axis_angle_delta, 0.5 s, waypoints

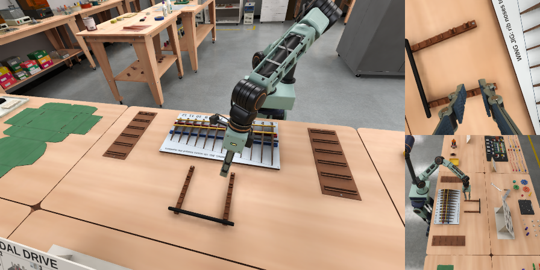R 593 -109 81, 10 -18 -98, -99 6 -11, 28. Base. Camera 990 -53 611, -70 -23 -68, -25 97 -7

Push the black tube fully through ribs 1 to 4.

position: 17.0 4.2 -2.5; rotation: -0.80 -0.47 -0.38 10.3
